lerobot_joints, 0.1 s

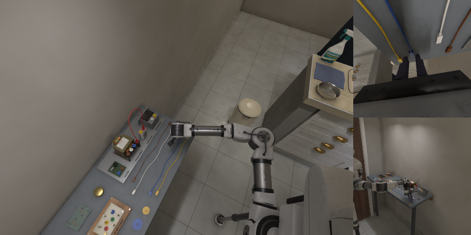R joints 82 103 -102 100 73 -87 -66, 664 -393 30, -3 -50 -87, 100 -7 1, 18. Torso joints 608. Base. Camera 575 115 960, 15 -53 -84, -92 -38 7
{"j1.pos": 82.0, "j2.pos": 103.1, "j3.pos": -101.8, "j4.pos": 100.5, "j5.pos": 72.8, "j6.pos": -87.4, "j7.pos": -65.9, "grip.pos": 17, "t1.pos": 607.5, "forward.pos": 0.0, "left.pos": 0.0, "turn_left.pos": 0.0}

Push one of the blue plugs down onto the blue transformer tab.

{"j1.pos": 81.8, "j2.pos": 102.0, "j3.pos": -102.8, "j4.pos": 100.3, "j5.pos": 71.5, "j6.pos": -86.8, "j7.pos": -65.3, "grip.pos": 16, "t1.pos": 607.6, "forward.pos": 0.0, "left.pos": 0.0, "turn_left.pos": 0.0}
